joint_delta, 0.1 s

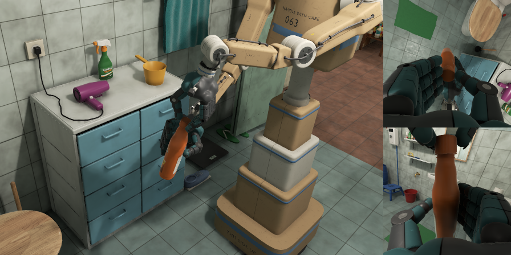R joints 26 -1 39 -33 31 106, 733 -72 944, 91 41 0, 40 -89 23, 54, tips 0 -46 180, 43 34 183, 14 34 183, -14 34 183, -43 34 183. L joints 67 -6 40 12 -88 138, 718 -34 1084, 20 -17 -97, 40 -89 23, 29, tips 0 33 179, 43 -22 183, 14 -22 183, -14 -22 184, -43 -22 183. Torso joints 682. Camera 1528 739 1792, -61 -57 -55, -71 70 6

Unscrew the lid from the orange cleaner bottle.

R499500502502503501485t500520496i500489497m500491498r500491498l500491498 L490497518494494719485t500482495i500508497m500508497r500508497l500508497
